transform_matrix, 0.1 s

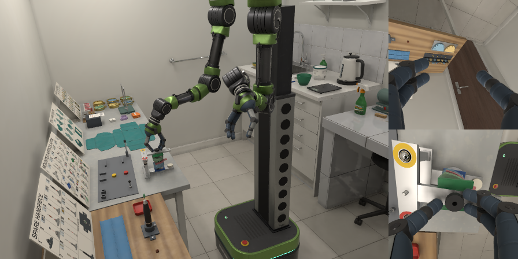R 583 -51 942, -2 0 -100, -99 -16 2, 29, tips 0 -24 146, 12 22 147, -12 22 147. L 388 562 1228, 41 46 -79, -38 87 31, 67, tips 0 42 145, 12 -42 147, -12 -41 147. Base. Camera 859 1481 1705, -29 -87 -40, -94 34 -8
right matrix: 0.157 -0.987 -0.022 0.583 -0.988 -0.157 -0.005 -0.051 0.002 0.022 -1.000 0.942; gripper: 0.029; thumb: 0.000 -0.024 0.146; index: 0.012 0.022 0.147; middle: -0.012 0.022 0.147
left matrix: -0.830 -0.376 0.413 0.388 -0.169 0.874 0.456 0.562 -0.532 0.309 -0.788 1.228; gripper: 0.067; thumb: 0.000 0.042 0.145; index: 0.012 -0.042 0.147; middle: -0.012 -0.041 0.147
base: 0.000 0.000 0.000

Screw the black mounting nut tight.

right matrix: 0.139 -0.990 -0.015 0.582 -0.990 -0.139 -0.001 -0.050 -0.001 0.015 -1.000 0.942; gripper: 0.023; thumb: 0.000 -0.019 0.146; index: 0.012 0.017 0.147; middle: -0.012 0.017 0.147
left matrix: -0.830 -0.376 0.412 0.388 -0.169 0.874 0.456 0.562 -0.531 0.309 -0.789 1.228; middle: -0.012 -0.042 0.147
